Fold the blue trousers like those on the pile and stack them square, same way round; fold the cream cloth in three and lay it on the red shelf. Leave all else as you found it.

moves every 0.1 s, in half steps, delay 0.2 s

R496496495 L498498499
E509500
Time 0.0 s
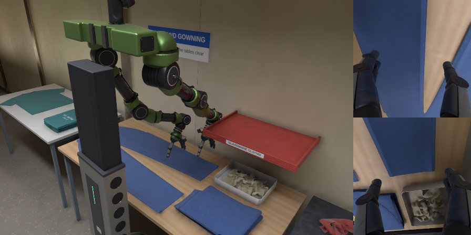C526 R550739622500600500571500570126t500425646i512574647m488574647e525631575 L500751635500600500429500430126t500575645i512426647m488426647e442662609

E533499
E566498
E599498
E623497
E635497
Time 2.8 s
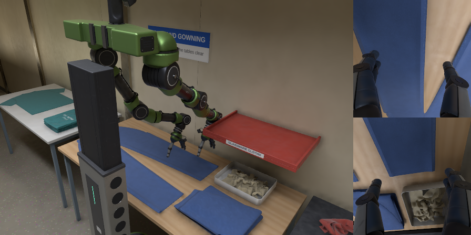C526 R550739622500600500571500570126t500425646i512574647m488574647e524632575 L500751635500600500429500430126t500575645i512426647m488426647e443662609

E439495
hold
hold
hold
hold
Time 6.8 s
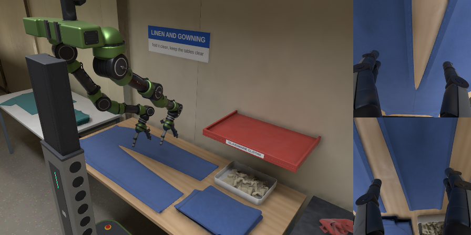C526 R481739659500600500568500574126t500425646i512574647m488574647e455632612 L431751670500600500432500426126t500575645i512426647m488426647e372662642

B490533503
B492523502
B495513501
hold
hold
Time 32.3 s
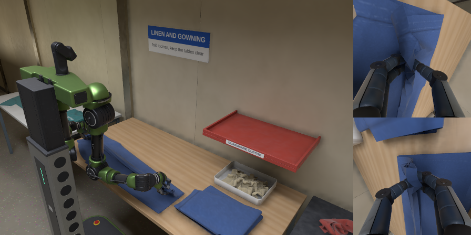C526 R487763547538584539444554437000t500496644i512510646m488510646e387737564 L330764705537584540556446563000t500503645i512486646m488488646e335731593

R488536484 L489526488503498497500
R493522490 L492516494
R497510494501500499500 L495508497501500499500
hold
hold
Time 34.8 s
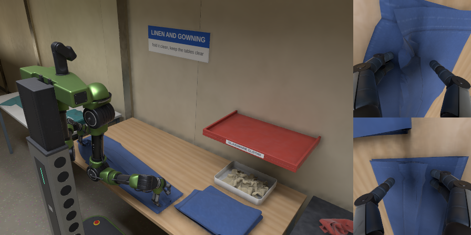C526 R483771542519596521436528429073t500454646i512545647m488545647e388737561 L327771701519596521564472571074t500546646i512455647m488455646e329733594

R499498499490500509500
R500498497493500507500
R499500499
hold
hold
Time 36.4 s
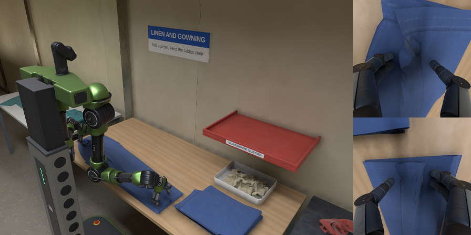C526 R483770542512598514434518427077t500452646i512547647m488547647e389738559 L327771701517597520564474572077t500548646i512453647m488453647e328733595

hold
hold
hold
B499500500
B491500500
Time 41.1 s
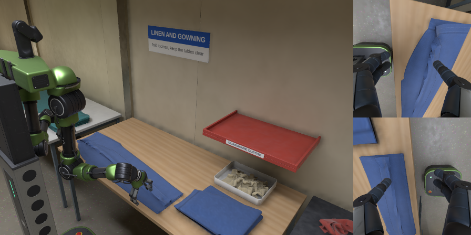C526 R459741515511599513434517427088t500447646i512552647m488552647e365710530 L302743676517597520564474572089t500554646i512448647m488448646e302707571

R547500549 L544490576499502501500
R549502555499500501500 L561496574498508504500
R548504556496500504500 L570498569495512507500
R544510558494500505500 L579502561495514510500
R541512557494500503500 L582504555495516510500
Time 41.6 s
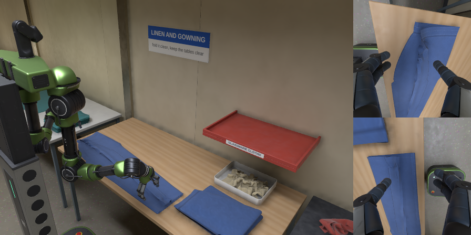C526 R468742526510599512434515427088t500447646i512552647m488552647e370711526 L311741691516597517567477570089t500554646i512448647m488448646e295710586

R535516560496500504500 L585506550495516510500
R531518561494500505500 L585508544494516508500
R522522561491498508500 L585512529488518511500
R515522559487496512500 L584514510484518515500
R504522555484496515500 L586518488481518517500
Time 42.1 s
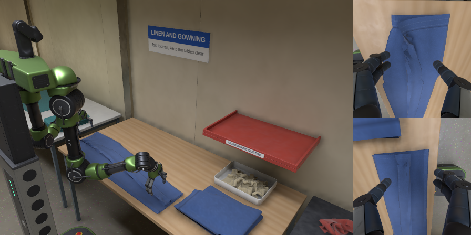C526 R476746538506600506433508426088t500447646i512552647m488552647e377711524 L329743702510599511577486563089t500554646i512448647m488448646e295711602

R494520551482496516500 L584520468479516516500
R486520547484496515500 L583522455481514515500
R483518544485496513500 L581524449481512515500
R481518541485496513500 L578524446482512513500
R481518541485496513500 L578526446482510513500
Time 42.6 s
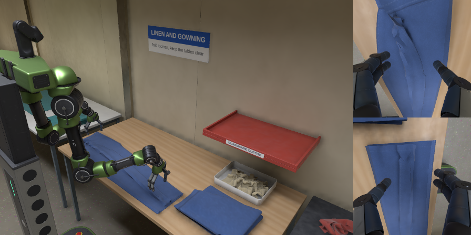C526 R475750549495600494436492424088t500447646i512552647m488552647e383711526 L346748696498600496584504554089t500554646i512448647m488448646e300710611

R481520541488496514500 L577526445484510512500
R481520541488496514500 L577528445484510512500
R481522539486496515500 L577530445481512512500
R482522537484496515500 L575532446478514514500
R487528536481496517500 L568538456476514516500
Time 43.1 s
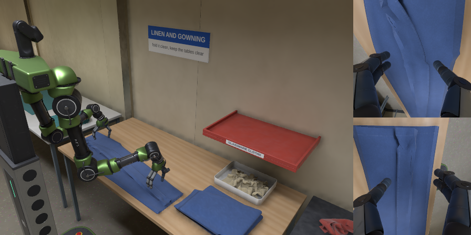C526 R471755557485598484439478424088t500447646i512552647m488552647e387711528 L363754684487598484587519546089t500554646i512448647m488448646e306709615

R491534532479496519500 L557542468476514519500
R500546527486496515500 L540552485482512513500
R505556520 L527558500
R506556513 L512556505
R504544507 L504544504
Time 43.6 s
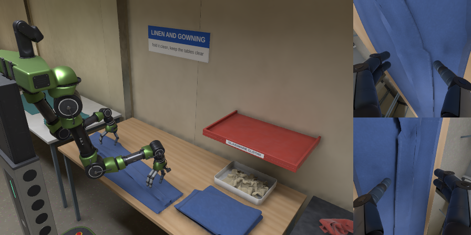C526 R470763564475593472445462426088t500447646i512552647m488552647e395709532 L374764678475593472587534534089t500554646i512448647m488448646e315706622

R501526501 L500526503
L499512501
R500504500
hold
hold
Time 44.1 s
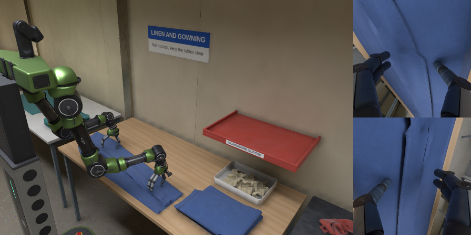C526 R471769565475593472445463425088t500447646i512552647m488552647e396709533 L375770679475593472588534534089t500554646i512448647m488448646e316705624

hold
hold
hold
R497498497
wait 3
R497500497 L497500497
R495502494 L495500494
R492504491 L491500490
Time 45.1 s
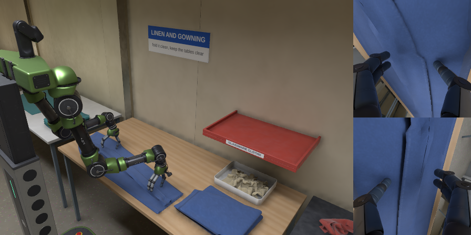C526 R471769564475593472445463425088t500447646i512552647m488552647e395709533 L375770679475593472588534534089t500554646i512448647m488448646e316705623

R486504488 L485500484
R484502485 L481498479
R482500483 L480498478
R483500481 L477498478
R483500481 L477500478
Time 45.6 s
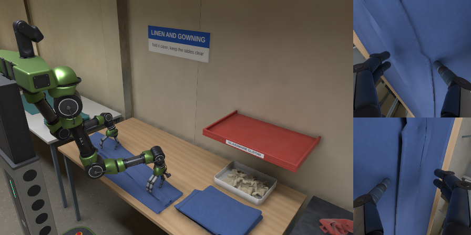C526 R469770562475593473445463425089t500446646i512552647m488552647e393710531 L372770676475593472588534534089t500554645i512448647m488448646e313707620

R483500481 L479500476
R483500481 L479500476
R483498481t500501500 L479498476
R483498481 L477498475
R483500481 L479498476
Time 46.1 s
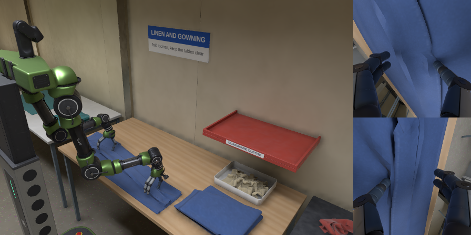C526 R465770559475593473445463425090t500445646i512552647m488552647e389710529 L368770671475593472588534534089t500554645i512448647m488448646e309709615

R483500481 L479500476
R484500482 L480500478
R485500484 L481500479
R488500487t500502500 L484500482
R491500490 L486498488
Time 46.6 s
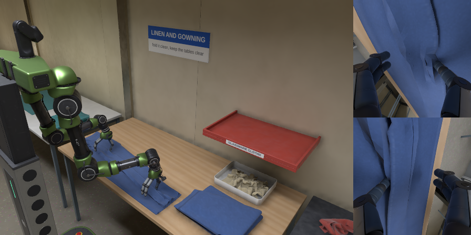C526 R462770555475593473445463425090t500445646i512552647m488552647e385711528 L364770667475593472588534534089t500554645i512448647m488448646e305710611

R493498493
hold
L497498497
hold
hold
hold
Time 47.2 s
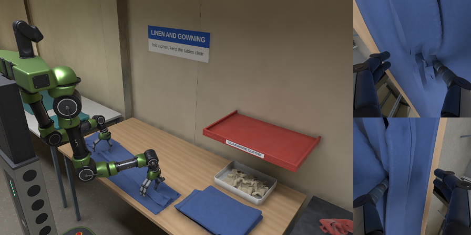C526 R461770554475593472445463425089t500446645i512552647m488552647e384711527 L362770665475593472588534534089t500554645i512448647m488448646e304710609

R501500501497500500500t500506500i500495500m500495500 L503500500t500495500i500505500m500505500
R503500506496500501500 L507502502
R504498507494500505500i500495500m500495500 L508502503t500495500i500505500m500505500
R504496507491500508500t500506500i500495500m500495500 L507502502t500495500i500505500m500505500
R503494506490500509500t500506500i500495500m500495500 L506502500t500495500i500505500m500505500
R503492503488500511500i500495500m500495500 L504502499t500495500i500505500m500505500
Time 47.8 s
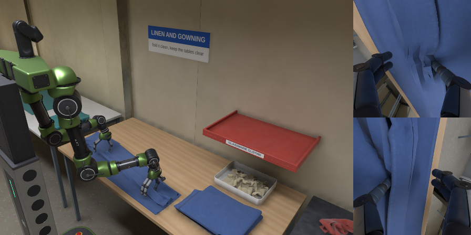C526 R462770555473591470446459426079t500451645i512547647m488547647e386711528 L363770666475593472588534534078t500548645i512453647m488453646e305710610

R503492503487500512500t500505500i500495500m500495500 L504502499t500495500i500505500m500505500
R503492503487502512500t500505500i500495500m500495500 Lt500495500i500505500m500505500
R501492504487500509500t500505500i500495500m500495500 L503500500t500495500i500505500m500505500
R501492504488500508500t500505500i500495500m500495500 L504500502t500495500i500505500m500505500
R501494504491500505500t500505500i500495500m500495500 L506500500t500495500i500505500m500505500
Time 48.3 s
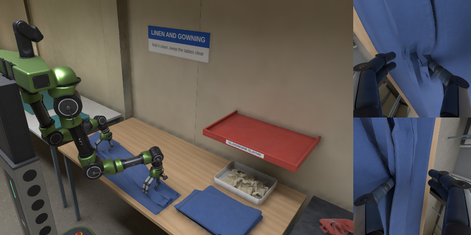C526 R462769556466586462449449431065t500457645i512540647m488540647e393710531 L364771666475593472588534534064t500541645i512460647m488460646e305710611

R503498503494500505500t500505500i500495500m500495500 L506502500t500495500i500505500m500505500
R503502503t500505500i500495500m500495500 L506502500t500495500i500505500m500505500
R504502504t500505500i500495500m500495500 L504502502t500495500i500505500m500505500
R501504504t500505500i500495500m500495500 L505502503t500495500i500505500m500505500
R503504506t500505500i500495500m500495500 L505502503t500495500i500505500m500505500
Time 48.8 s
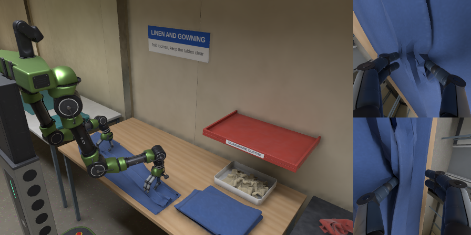C526 R463768557463583458451444433052t500463645i512533647m488533647e396709533 L366771666475593472588534534050t500534646i512467647m488467647e306710611

R503504506t500505500i500495500m500495500 L507500502t500495500i500505500m500505500
R503502506t500505500i500495500m500495500 L506502500t500495500i500505500m500505500
R503502503t500505500i500495500m500495500 L504502502t500495500i500505500m500505500
R503502503t500505500i500495500m500495500 L504502502t500495500i500505500m500505500
R503504503t500505500i500495500m500495500 L505502503t500495500i500505500m500505500
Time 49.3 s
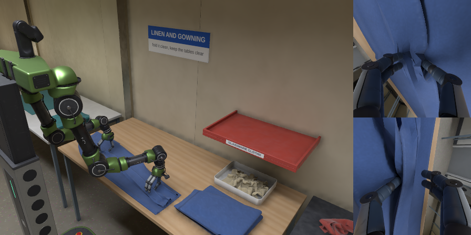C526 R464769558463583458451444433039t500469646i512525647m488525647e397709534 L367772667475593472588534534035t500527646i512475647m488475647e307709613

R503504506t500505500i500495500m500495500 L507502502t500495500i500505500m500505500
R503504506t500505500i500495500m500495500 L507502502t500495500i500505500m500505500
R503504506t500505500i500495500m500495500 L507500502t500495500i500505500m500505500
R501504504t500505500i500495500m500495500 L505500503t500495500i500505500m500505500
R501502504t500506500i500495500m500495500 L504502502t500495500i500505500m500505500
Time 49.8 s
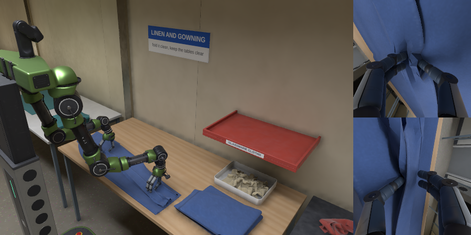C526 R465770559463583458451444433025t500476646i512518647m488518647e398708535 L369773667475593472588534534021t500519646i512482647m488482647e309709614

R503502503t500506500i500495500m500495500 L504502502t500495500i500505500m500505500
R503502503t500506500i500495500m500495500 L506502500t500495500i500505500m500505500
R503504503t500506500i500495500m500495500 L507502502t500495500i500506500m500505500
R503502503t500506500i500495500m500494500 Lt500495500i500506500m500505500
R501502501t500506500i500495500m500494500 L503500500t500494500i500506500m500505500
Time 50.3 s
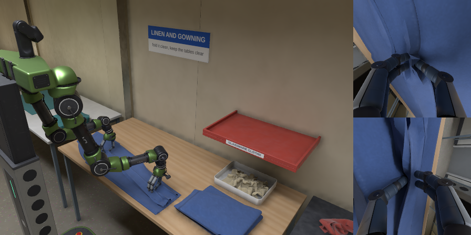C526 R466771560463583458451444433011t500483646i512511647m488511647e399708535 L370773668475593472588534534006t500512646i512488647m488489647e310709615

Rt500507500i500494500m500494500 Lt500494500i500507499m500505500
Rt500507499i500494499m500494499 Lt500494500i500507499m500505500
Rt500507499i500494499m500494499 Lt500493500i500508499m500506500
Rt500508497i500495498m500494498 Lt500497499m500507499
Rt500519491i500486494m500486494 Lt500490495i500509496m500508496
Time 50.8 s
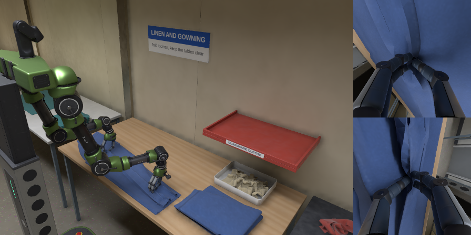C526 R466772561463583458451444433000t500488647i512506648m488506648e400708535 L371773668475593472588534534000t500507648i512493649m488493648e310709615

Rt500528483i500478488m500478488 Lt500478488i500518491m500517491
Rt500531481i500476487m500476486 Lt500469481i500525486m500523487
Lt500468479i500526485m500525486
Rt500529482 Lt500469480
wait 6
R497494500501500499500 L497496497501500499500
R496490498503500497500 L496492496503498497500
R496486496506500495500 L493488493504498496500
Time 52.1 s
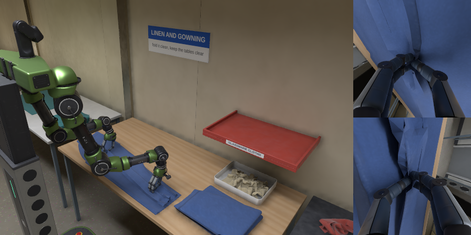C526 R466771561463583458451444433000t500490646i512504647m488505647e400708535 L371773668475593472588534534000t500506646i512495648m488495647e310709615

R496482496507502493500 L491482492506498495500
R495478494509502492500 L489478491506498495500
R495476494510500491500 L488476489507498493500
R495474494512500489500 L488476487509498495500
R493474493512500489500 L489474488509498495500
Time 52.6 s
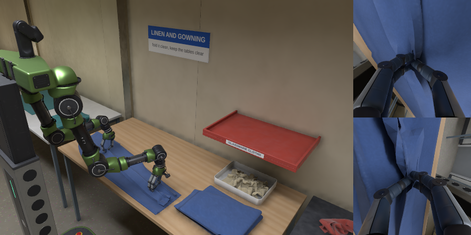C526 R465768560467587463448450430000t500490646i512504647m488505647e396709533 L370770667479595476588529537000t500506646i512495648m488495647e306710611

R493472493512500489500 L489474488507498493500
R493472493510500491500 L489474488507498493500
R495474494510500491500 L489476488507498493500
R495478494509500492500 L491478490507498493500
R496482496507500493500 L492482491506498495500i500525486
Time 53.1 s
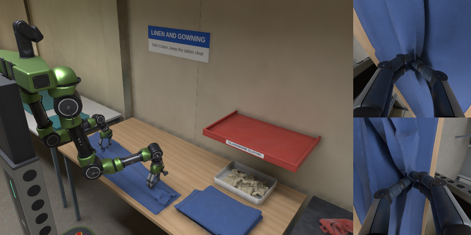C526 R465763559474592470445460426000t500490646i512504647m488505647e390710530 L368765664483597481589523540000t500506646i512495648m488495647e301711606

R496486496506500495500 L493486493
R497490497 L496490496503500497500
hold
R499496499501500499500
hold
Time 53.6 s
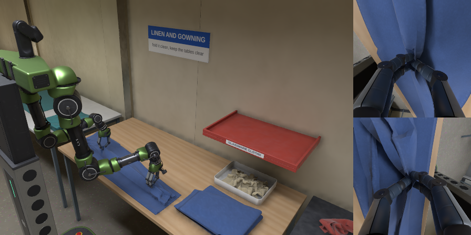C526 R464760559477594474444465425000t500490646i512504647m488505647e387711529 L367762663486598484589519541000t500506646i512495648m488495647e299711603

hold
hold
R503492503 L497494500
R505484506501502499500 L497490500501500499500
R511474512504502496500 L500484500503500497500
R515466516506502495500 L499480499504500496500
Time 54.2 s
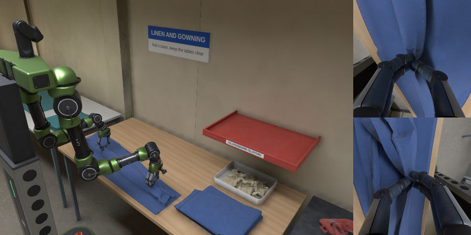C526 R464760559477594474444466425000t500491646i512504647m488505647e387711529 L367762663486598484589519541000t500506646i512495648m488495647e299711603

R519460521507504493500 L500476500506500495500
R523456525507504493500 L500474500506502495500
R525454528508504491500 L500474500506502495500
R528456531508504491500 L500474500506502495500
R531460534509504489500 L500476500507502493500
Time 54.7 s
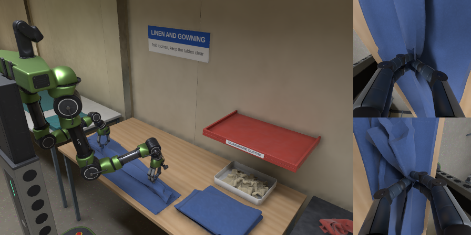C526 R468753563481596479441471425000t500491646i512504647m488505647e390710530 L367758664489599488590515541000t500506646i512495648m488495647e297711601

R533466537510504491500 L500476503507502493500
R533472540509504492500 L500480503507502493500
R535478542507504493500 L503482503506502495500
R536482543507502493500 L503484503506502495500
R537484545507502493500 L503486503506502495500
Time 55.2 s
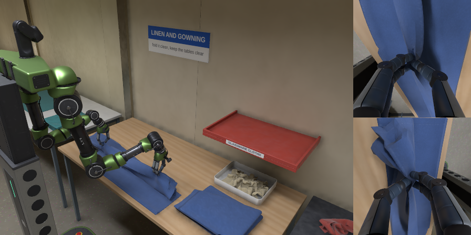C526 R475746571486598485437480425000t500491646i512504647m488505647e396709533 L367753664494600493591509540000t500506646i512495648m488495647e296711600

R537486545507502493500 L504488504506502495500
R536488543507504493500 L503488503506502495500
R535492542509504492500 L503490503507504493500
R529500536509504492500 L499492501510506491500
R520518525506502492500 L495496497512506489500
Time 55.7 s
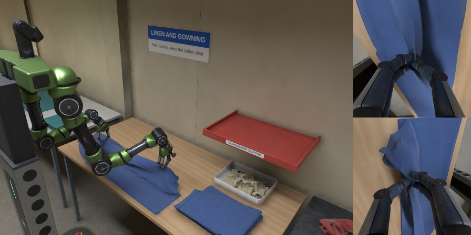C526 R483743581490599490435486426000t500491646i512504647m488505647e402707537 L369750665497600497592504539000t500506646i512495648m488495647e295711599

R506536513 L488502489512506489500
R493546498 L480510478510506491500
R485546486499500501500 L473516470509506492500
R477536475 L467520463507506493500
R471528467497500503500 L462524461507506493500
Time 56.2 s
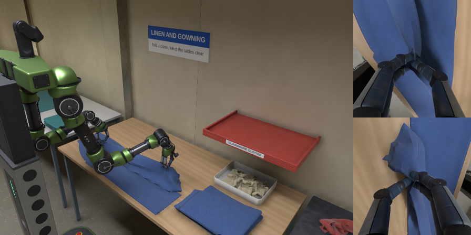C526 R486749584494600493433491426000t500491646i512504647m488505647e401707537 L367751664504600505593495535000t500506646i512495648m488495647e289711592

R467522463497500503500 L461524457506504495500
R465520461497500503500 L460526458506504495500
R465522461497500503500 L463528458
R467526463496500504500 L464532460504502496500
R469532466496500504500 L465536461506504497500
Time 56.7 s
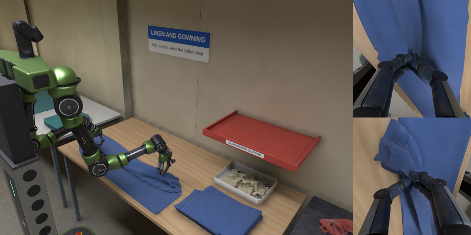C526 R480755578492599491434488426000t500491646i512504647m488505647e395709533 L360756656508599509594489531000t500506646i512495648m488495647e278708581

R472536469494500505500 L465538461507504496500
R472542472494500505500 L465540464506504495500
R473542473494500505500 L466542466506502495500
R474542475 L470542470504502496500
R479538476497500503500 L476538473504502496500
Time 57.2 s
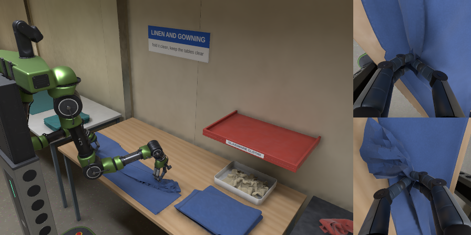C526 R474762571488599488434483427000t500491646i512504647m488505647e390710530 L353764648511598513595485529000t500506646i512495648m488495647e270704573

R483532481497500503500 L480532478503502497500
R488526487 L485524484
R492516491 L488516489501502499500
hold
hold
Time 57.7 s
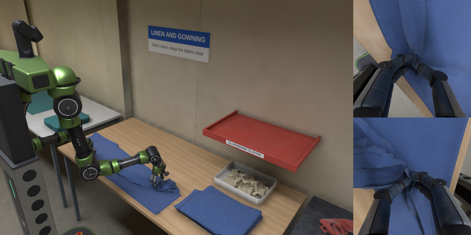C526 R471769567486598485435480427000t500491646i512504647m488505647e387711529 L349771644514598515595483527000t500506646i512495648m488495647e266702569

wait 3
L499498499
hold
R497496500t500525485i500483490m500481489
R497490500t500506495i500501497m500500496
R499482499t500482499i500520500m500520499
R500474497502500496500t500474500i500527500m500526500
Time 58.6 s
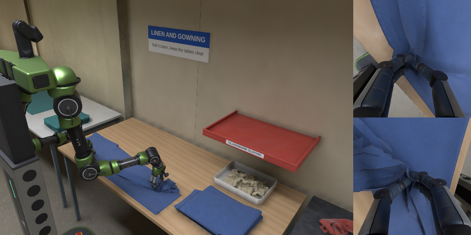C526 R470770567486598485435480427000t500491645i512505646m488506647e387711529 L349771643514598516595482527000t500506646i512495648m488495647e266702568

R502468493503500495500t500472501i500528501m500527501
R503462492506500495500t500486500i500517500m500516500
R505458490506500495500t500496500i500507500m500507500
R505458490506500495500
R509458489506500495500
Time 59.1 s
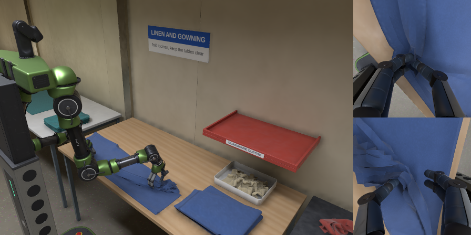C526 R471763566489599488434483427053t500464645i512534647m488534647e386711528 L349771643514598516595482527000t500506646i512495648m488495647e266702568

R513460491506500495500
R522464494507500493500
R527466497507500493500
R530470497507500493500
R533472500506500495500
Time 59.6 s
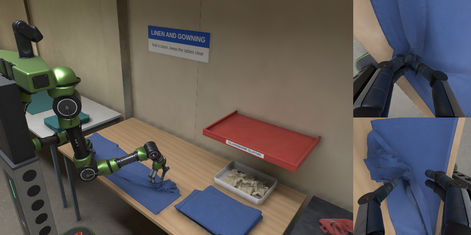C526 R475756564493599492434490426053t500464645i512535647m488535647e386711528 L349771643514598516595482527000t500506646i512495648m488495647e266702568

R534474502506500495500
R534476502506500495500
R534476502
R535476501504500496500
R534476502504500496500
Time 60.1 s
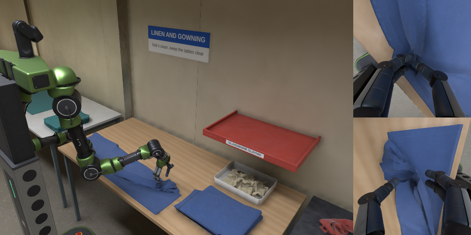C526 R482750565497600497433496426053t500464645i512535647m488535647e391710529 L349771643514598516595482527000t500506646i512495648m488495647e266702568

R533478500504500496500
R527482500503502495500
R521486500
R514490501
R506492500501500499500
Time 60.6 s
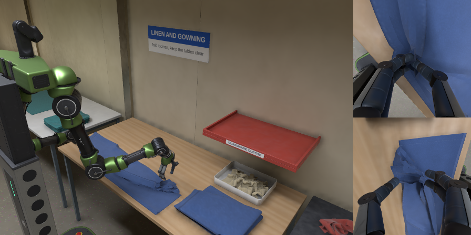C526 R489747565500600499433499426053t500464645i512535647m488535647e396709530 L349771643514598516595482527000t500506646i512495648m488495647e266702568

R500496500
hold
hold
R498502507499500501500t500504500i500496500m500496500
R501508516496500504500t500505500i500495500m500495500
R503514527493498507500t500501500i500499500m500499500
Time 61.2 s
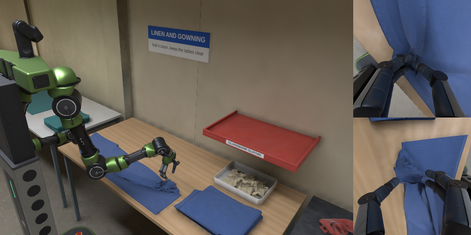C526 R490746566500600500433500426053t500465645i512534647m488535647e397709530 L349771643514598516595482527000t500506646i512495648m488495647e266702568

R502518536490498509500t500507499i500494499m500494499
R503524545488498511500t500502500i500498500m500498500
R503526551487498512500t500507499i500494499m500494499
R506528554485498513500t500499500i500500501m500500501
R506530554484498515500m500501500
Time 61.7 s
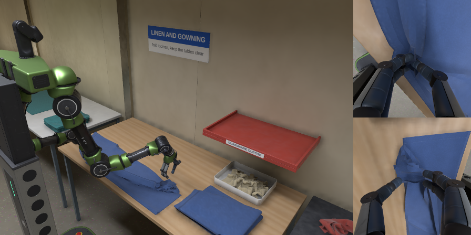C526 R491750572494600493434491426040t500471645i512529646m488529646e403707535 L349771643514598516595482527000t500506646i512495648m488495647e266702568

R506532554483498518500t500497501
R504532553482498519500i500501500
R503532551481498517500
R503532548481498517500
R503530540479498519500
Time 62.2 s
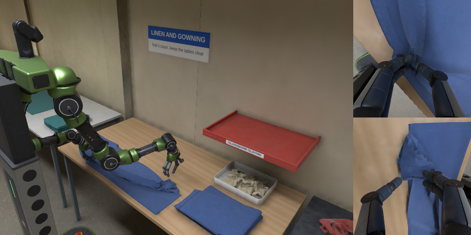C526 R492757583482596481437474427042t500470645i512529647m488529646e415701544 L349771643514598516595482527000t500506646i512495648m488495647e266702568

R503528530481498517500
R500532518484498515500
R498538510488498511500
R496542501493498507500
R493542495
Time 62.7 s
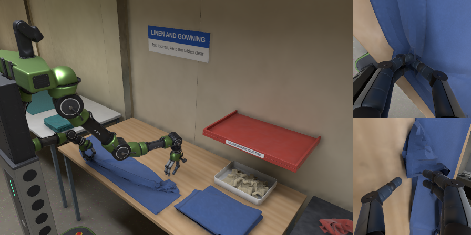C526 R493764590470590467443456431042t500470646i512529647m488529646e426692553 L349771643514598516595482527000t500506646i512495648m488495647e266702568

R491536492
R491528490
hold
hold
hold
